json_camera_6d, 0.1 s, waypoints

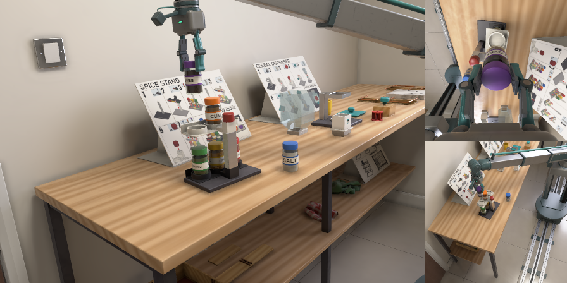R -53 -196 958, 8 96 27, -73 -13 67, 43. Base. Camera 391, -7 -96 -27
{"arm": {"position": [-0.053, -0.196, 0.958], "rotation": [-0.681, 0.250, -0.689, -0.728, -0.130, 0.673], "gripper": 0.043}, "base": [0.000, 0.000, 0.000]}

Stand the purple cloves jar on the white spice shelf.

{"arm": {"position": [-0.052, -0.189, 0.959], "rotation": [-0.679, 0.249, -0.691, -0.730, -0.132, 0.670], "gripper": 0.034}, "base": [0.000, 0.000, 0.000]}
